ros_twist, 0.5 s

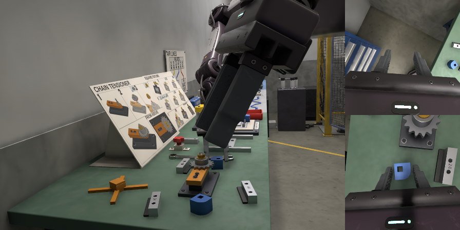R 304 -167 29, 9 48 -87, 98 -19 0, 44. L 413 351 253, 50 0 -87, 0 -100 0, 48. Base. Camera 468 627 319, -5 -98 -18, -99 7 -8

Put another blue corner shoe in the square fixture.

right_twist: {linear: {x: -0.001, y: 0.001, z: -0.009}, angular: {x: 0.00, y: 0.00, z: 0.00}}
right_gripper: {position: 0.020}
left_twist: {linear: {x: 0.000, y: 0.000, z: 0.000}, angular: {x: 0.00, y: 0.00, z: 0.00}}
left_gripper: {position: 0.048}
cmd_vel: {linear: {x: 0.000, y: 0.000}, angular: {z: 0.000}}
